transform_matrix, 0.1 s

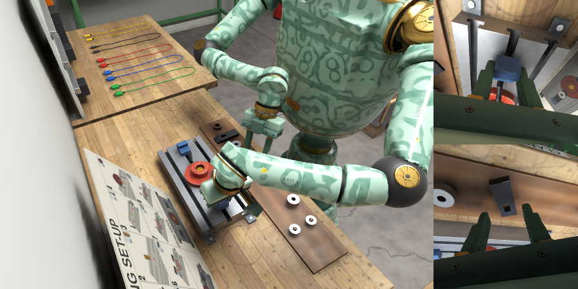R 311 46 61, 31 15 -94, -45 89 0, 47. L 487 148 65, -1 -31 -95, 100 -1 0, 32. Base. Camera 694 545 688, -33 -65 -69, -88 48 -3
right matrix: -0.834 -0.454 0.313 0.311 -0.427 0.891 0.154 0.046 -0.349 -0.005 -0.937 0.061; gripper: 0.047
left matrix: 0.005 1.000 -0.006 0.487 0.950 -0.007 -0.311 0.148 -0.311 -0.004 -0.950 0.065; gripper: 0.032
base: 0.000 0.000 0.000

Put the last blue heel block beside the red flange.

left matrix: 0.005 1.000 -0.004 0.488 0.950 -0.006 -0.311 0.148 -0.311 -0.002 -0.950 0.058; gripper: 0.021
